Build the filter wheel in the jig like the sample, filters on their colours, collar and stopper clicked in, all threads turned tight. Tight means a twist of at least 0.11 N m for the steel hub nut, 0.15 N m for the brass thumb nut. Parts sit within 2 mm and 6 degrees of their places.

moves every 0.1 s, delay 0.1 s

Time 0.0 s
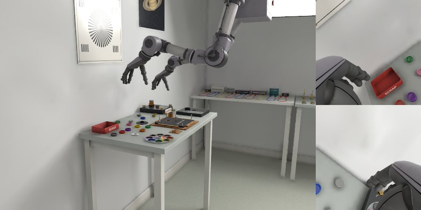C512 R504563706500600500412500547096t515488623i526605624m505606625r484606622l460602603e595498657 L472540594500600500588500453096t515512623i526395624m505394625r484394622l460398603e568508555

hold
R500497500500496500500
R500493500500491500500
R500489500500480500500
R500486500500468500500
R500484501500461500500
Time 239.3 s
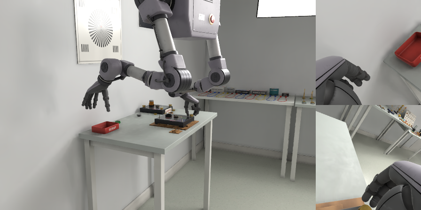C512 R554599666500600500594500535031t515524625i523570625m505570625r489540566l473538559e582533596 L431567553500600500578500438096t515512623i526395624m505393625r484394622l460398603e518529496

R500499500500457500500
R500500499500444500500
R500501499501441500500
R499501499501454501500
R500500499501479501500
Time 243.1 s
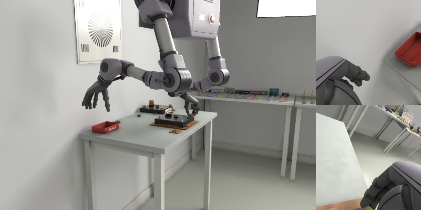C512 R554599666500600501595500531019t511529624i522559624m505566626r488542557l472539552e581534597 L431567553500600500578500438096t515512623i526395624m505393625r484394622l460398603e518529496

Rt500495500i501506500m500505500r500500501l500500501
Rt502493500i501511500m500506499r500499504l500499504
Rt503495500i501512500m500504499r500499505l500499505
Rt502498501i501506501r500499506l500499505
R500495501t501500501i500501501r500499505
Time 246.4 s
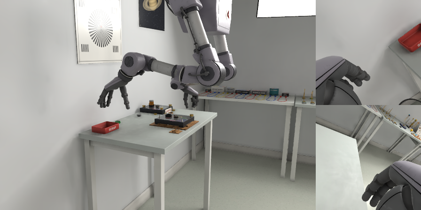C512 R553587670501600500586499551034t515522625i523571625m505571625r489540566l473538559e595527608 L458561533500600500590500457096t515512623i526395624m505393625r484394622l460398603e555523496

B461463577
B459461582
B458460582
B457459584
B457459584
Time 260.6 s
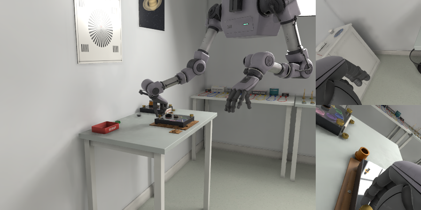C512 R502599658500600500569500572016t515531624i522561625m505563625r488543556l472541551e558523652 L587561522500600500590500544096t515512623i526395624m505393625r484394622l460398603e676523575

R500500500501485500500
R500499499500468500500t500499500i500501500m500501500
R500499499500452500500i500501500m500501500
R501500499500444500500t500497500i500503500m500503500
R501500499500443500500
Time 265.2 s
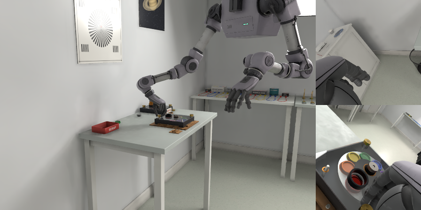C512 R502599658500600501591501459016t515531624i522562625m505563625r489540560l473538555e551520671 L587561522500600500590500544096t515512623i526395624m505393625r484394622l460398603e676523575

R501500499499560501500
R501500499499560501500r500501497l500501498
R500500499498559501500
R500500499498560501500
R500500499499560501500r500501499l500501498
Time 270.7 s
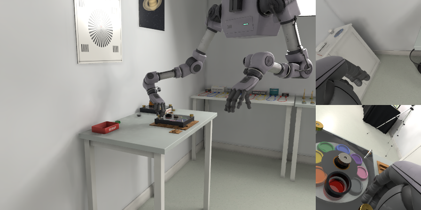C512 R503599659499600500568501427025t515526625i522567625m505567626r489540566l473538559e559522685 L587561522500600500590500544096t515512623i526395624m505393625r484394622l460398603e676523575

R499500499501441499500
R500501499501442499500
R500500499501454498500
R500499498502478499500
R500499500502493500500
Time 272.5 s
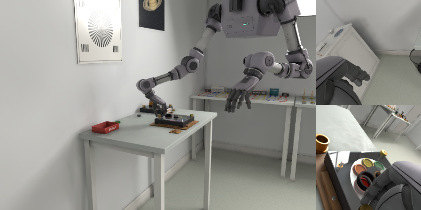C512 R502599658500600500600500506016t515531624i522562625m505562626r489540563l473538556e549519661 L587561522500600500590500544096t515512623i526395624m505393625r484394622l460398603e676523575

R501501500500559500500r500500497l500500498
R500500499499559500500
R500500499499559501500r500501497l500501498
R500500499499560501500
R500500499499561501500
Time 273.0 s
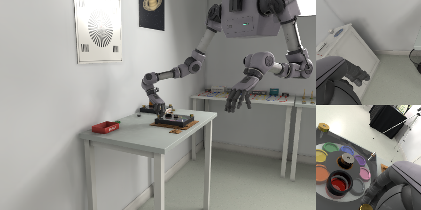C512 R503599658500600502548502413016t515531624i522562625m505562626r488541558l473539553e564522690 L587561522500600500590500544096t515512623i526395624m505393625r484394622l460398603e676523575

R500500499499560501500r500501499l500501498
R499501499499559501500
R499501499499557502500
R499500499499556502500r500501499l500501500
R499500499500554502500
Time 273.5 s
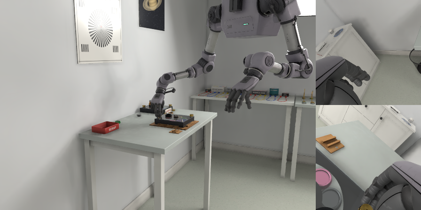C512 R503600658501600501455501411016t515531624i522562625m505562626r488542557l472540551e584523700 L587561522500600500590500544096t515512623i526395624m505393625r484394622l460398603e676523575

R498500500500554501500
R498500500501552501500
R498500500501551502500
R498500500502552502500
R498500500502553501500
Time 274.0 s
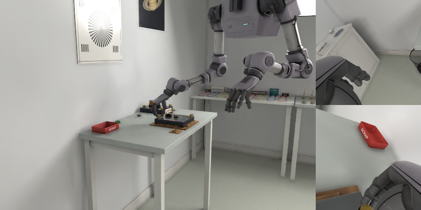C512 R502600657501600499401501487016t515531625i522561625m505562626r488543556l472540551e601528683 L587561521500600500590500544096t515512623i526395624m505393625r484394622l460398603e676523575

R498500500501556500500
R499500501501559501500
R499500501501559500500
R499500501501560500500
R499500502501560500500
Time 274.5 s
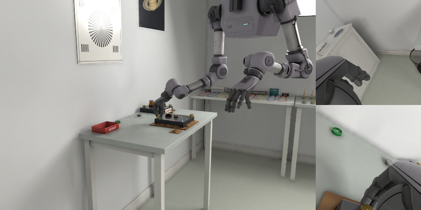C512 R502600657500600499437501577016t515531625i522561625m505562626r488543556l472540551e594531663 L587561522500600500590500544096t515512623i526395624m505393625r484394622l460398603e676523575

R500500501501559499500
R500500501501559499500
R500500501500559499500
R501500501500559498500
R501500501500543498500
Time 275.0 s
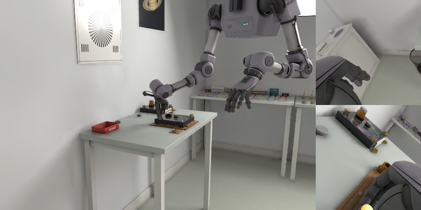C512 R502600658498600500538501592016t514531625i522561625m505562626r488543556l472540551e568527652 L587561522500600500590500544096t515512623i526395624m505393625r484394622l460398603e676523575

R500500500500520498500
R501500500
hold
Rt502511497
R500500500500499500500t501505499i500498500m500497499
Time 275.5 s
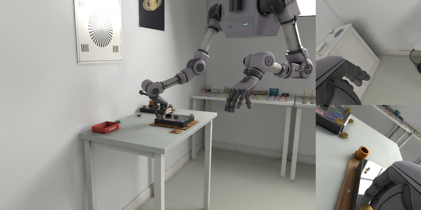C512 R502600658500600501571500571016t514531625i522561625m505562626r488543556l472540551e558523652 L587561522500600500590500544096t515512623i526395624m505393625r484394622l460398603e676523575

R500500500500497500500t499500500i500501500m500501500
R500500500500493500500t500499500
R500499500500488500500i500501500m500501500
R501499499500474500500t500499500i500501500m500501500
R501499499500456500500t500498500i500502500m500502500
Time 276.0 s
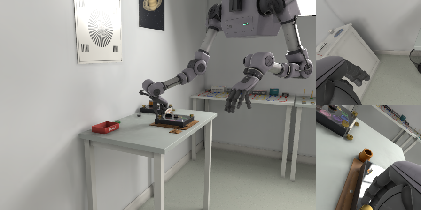C512 R502599658500600501563500578019t515529625i522563625m505564626r488543556l472540551e560524652 L587561522500600500590500544096t515512623i526395624m505393625r484394622l460398603e676523575

R501499499500445500500t500496500i500503500m500503500
R500499499500442500500t500497500
R500499500500442500500t500499500r500499504l500499503
R501500499500442501500i500501500m500500499r500498506l501498505
R501500499500442501500t500501500r500497507l501498506
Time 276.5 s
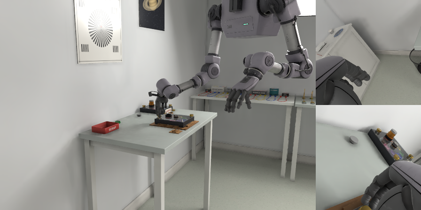C512 R502599658501600500466500594026t515526625i522566625m505567626r488542558l472540553e588531659 L587561522500600500590500544096t515512623i526395624m505393625r484394622l460398603e676523575

R501500500500441501500r500499505l500498505
R500500500500443501500r500500504
R501500500500441501500
R501499500499443500500l500500501
R500499500499445500500
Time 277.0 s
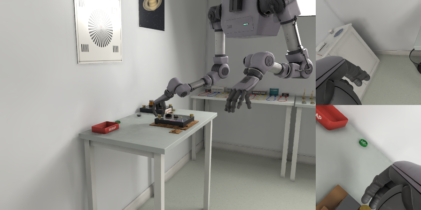C512 R502599657501600501404500527025t515526625i522566625m505567625r489540565l473537559e601530674 L587561522500600500590500544096t515512623i526395624m505393625r484394622l460398603e676523575

R499499500499448500500
R500499500499448500500
R501499501499447500500
R500499501498446500500
R500499500499444499500
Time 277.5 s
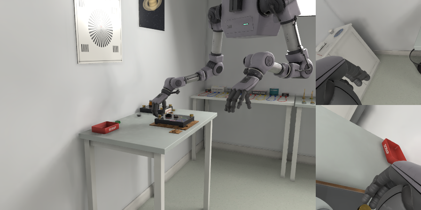C512 R503599658499600502431501428025t515526625i522566625m505567625r489540566l473537559e590524698 L587561522500600500590500544096t515512623i526395624m505393625r484394622l460398603e676523575

R499498500499443499500
R500499500499442498500
R499499500499442498500
R499498500499442498500
R499498500499441498500
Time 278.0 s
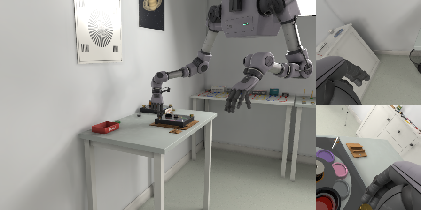C512 R503599658499600501526501404025t515526625i522566625m505567625r489540566l473537559e565522691 L587561522500600500590500544096t515512623i526395624m505393625r484394622l460398603e676523575

R500499500500441499500
R500500499501441499500
R500501499501442499500
R499501499501442499500
R499500499501449499500
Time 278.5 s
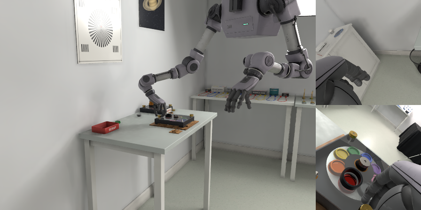C512 R502599658499600499594501466025t515526625i522566625m505567625r489540566l473537559e551520670 L587561522500600500590500544096t515512623i526395624m505393625r484394622l460398603e676523575

R500500499502469498500
R500500500502489499500
hold
hold
R501500500t500504500i500498500m500498500
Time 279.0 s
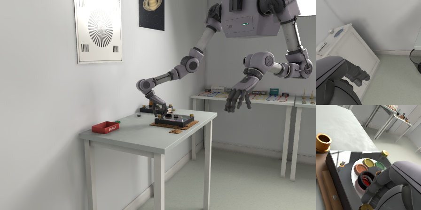C512 R502600658500600500599500513025t515526625i522566625m505567625r489540566l473537559e549519659 L587561522500600500590500544096t515512623i526395624m505393625r484394622l460398603e676523575

Rt500507500i500495500m500495500
hold
Rt500501499i500495500m500495500
Rt501505499i500499500m500499500
Rt501510498i500497499m500498499r500500499l500500499
Rt501515496i500496498m500496498r500500497l500500497
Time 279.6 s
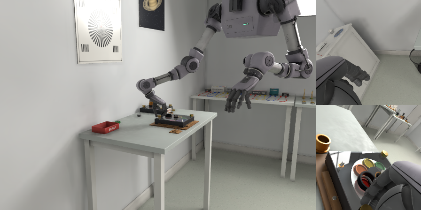C512 R502600658500600500599500513018t515530625i522563626m505563626r489540565l473537559e549519659 L587561522500600500590500544096t515512623i526395624m505393625r484394622l460398603e676523575

Ri500495498m500495498
R501500500500507500500r500500497l500500497
R501500500500529500500i500494498m500494497r500500497l500500498
R502501500500549500500l500500498
R501500499499557500500i500495499r500500497l500500498
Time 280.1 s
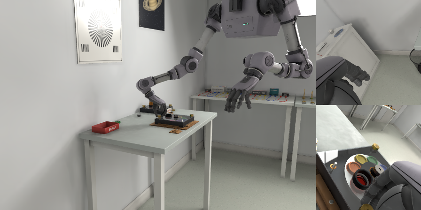C512 R502600659500600501597501476016t514531625i522562625m505563625r489540561l473537555e549520666 L587561522500600500590500544096t515512623i526395624m505393625r484394622l460398603e676523575

R501500499499559501500
R501500499499560501500t502513496r500501497l500501498
R500500498499559501500
R500500498498561501500
R500500498498561501500m500494498r500501499l500501499
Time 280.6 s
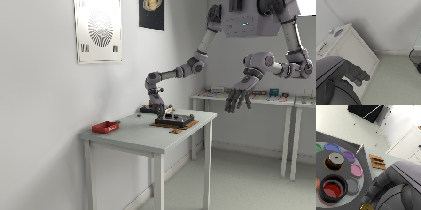C512 R503600658500600502535502406016t514532624i522562625m505563625r488541557l473538552e562522688 L587561522500600500590500544096t515512623i526395624m505393625r484394622l460398603e676523575

R499500498499560501500
R499500498499558501500
R499500498499556502500r500501499l500501499
R498500499500555502500
R498500499501553502500
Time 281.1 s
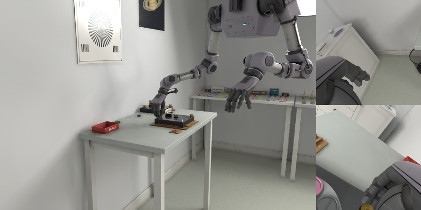C512 R503600658502600500436501424016t514531624i522562625m505563625r488543556l472540551e587523699 L587561522500600500590500544096t515512623i526395624m505393625r484394622l460398603e676523575

R498500499501553502500
R498500500501551502500
R498500500501551502500
R498500500501554501500
R497500501502556501500
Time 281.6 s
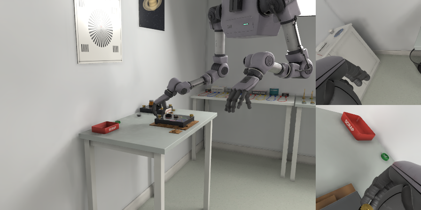C512 R503600657501600499400501508016t514531624i522562625m505563625r488543555l472540551e601529681 L587561521500600500590500544096t515512623i526395624m505393625r484394622l460398603e676523575

R498500501502559500500
R498500501502560500500
R498500502502559500500t503513497
R499500502502559500500
R500500502501559500500
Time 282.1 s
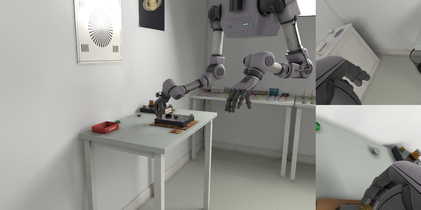C512 R502600658500600499459501591016t513531625i522561625m505563625r488543555l472540551e590531660 L587561521500600500590500544096t515512623i526395624m505393625r484394622l460398603e676523575

R500500502501560500500
R500500502501559499500
R501500501501558498500
R501499501501548498500
R501499501501527498500
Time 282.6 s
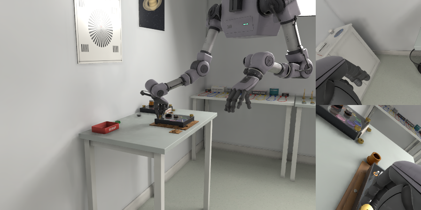C512 R502600658499600500560501580016t514531625i522562625m505563625r488543555l472540551e564525652 L587561522500600500590500544096t515512623i526395624m505393625r484394622l460398603e676523575

hold
hold
hold
R500500500500498500500t502507498i500497499m500497499
R500500500500495500500t500501500i500499500m500499500
R500499500500491500500t500499500i500501500m500501500
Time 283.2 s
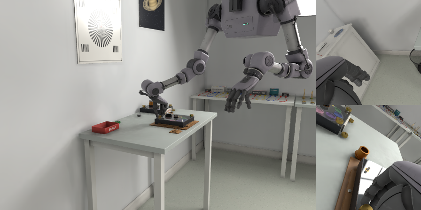C512 R502600658500600500570500571016t514531625i522562625m505563625r488543555l472540551e558523652 L587561522500600500590500544096t515512623i526395624m505393625r484394622l460398603e676523575

R500498500500485500500
R500498500500468500500t500499500i500501500m500501500
R500499499500452500500i500501500m500501500
R501500499501444500500t500497500i500504500m500504500
R501499499501442500500i500503500
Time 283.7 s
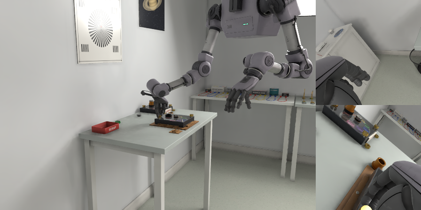C512 R502599658500600500532500595021t514528625i522564626m505565626r488543555l472540551e569527652 L587561522500600500590500544096t515512623i526395624m505393625r484394622l460398603e676523575

R500499500500442500500m500502500r500499502l500499502
R500500499500442501500m500499500r500499505l500499504
R500500500500442501500r500499506l500499504
R501500499500441501500t501501500r500499505l500499505
R501499499499442501500t501501499r500499505l500499504
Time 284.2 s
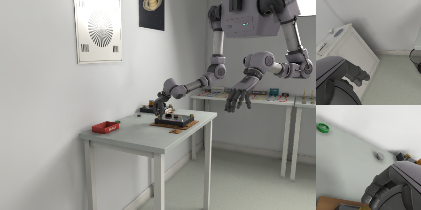C512 R502599658501600501426500567026t514526625i522566626m505567625r488542561l473539555e597531667 L587561522500600500590500544096t515512623i526395624m505393625r484394622l460398603e676523575

R501499500499442500500r500499504l500499504
R500499501499444500500r500499503
R499499500499446501500
R500499500499447501500
R501500500499447500500
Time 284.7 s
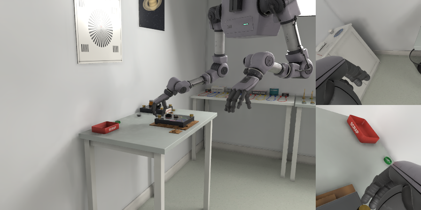C512 R502599658501600501402501482025t515527624i522566626m505567625r489540566l473538560e601528684 L587561522500600500590500544096t515512623i526395624m505393625r484394622l460398603e676523575

R500499500499447499500
R499499500499446499500
R499499501499445499500
R500498500498443499500
R499498500498442499500
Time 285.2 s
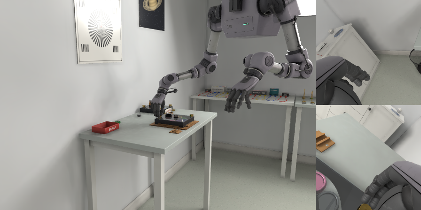C512 R503599658499600502470502405025t515527624i522566626m505567625r489540566l473538560e578522700 L587561522500600500590500544096t515512623i526395624m505393625r484394622l460398603e676523575

R499498500499441499500
R499499500500442499500
R500499500500442498500
R500499500500442498500
R499500499501441498500
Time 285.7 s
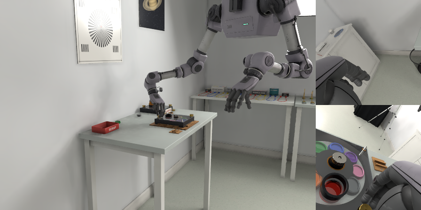C512 R503599659498600500560501420025t515527624i522566626m505567625r489540566l473538560e559522685 L587561522500600500590500544096t515512623i526395624m505393625r484394622l460398603e676523575

R499501499501442499500
R499501499501441499500
R500500499501454499500
R500499498501476499500
hold
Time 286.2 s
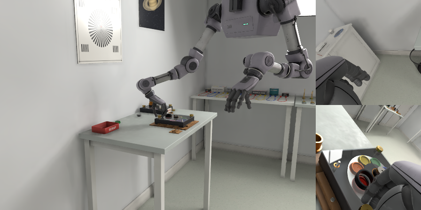C512 R502600658500600499600500507025t515527624i522566625m505567625r489540566l473538560e549520661 L587561521500600500590500544096t515512623i526395624m505393625r484394622l460398603e676523575

hold
R500500500
Rt500502500i500496500m500496500
Rt500504500i499495500m500495500
Ri499494500m500495500
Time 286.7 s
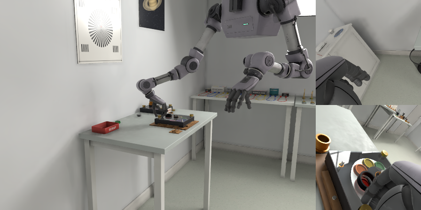C512 R502600658500600500599500513020t515528624i522563626m505564626r489540566l473538560e549519659 L587561522500600500590500544096t515512623i526395624m505393625r484394622l460398603e676523575

Rt500499500i499494500m500494500
Rt500505499i500497499m500497499
Rt501516495i499492497m500493496r500500498l500500498
Rt502527490i499488495m500490494r500500497
Rt503528489i499487495m500488494r500500497l500500497
R500500500500513500500i499486495m500487494r500500497
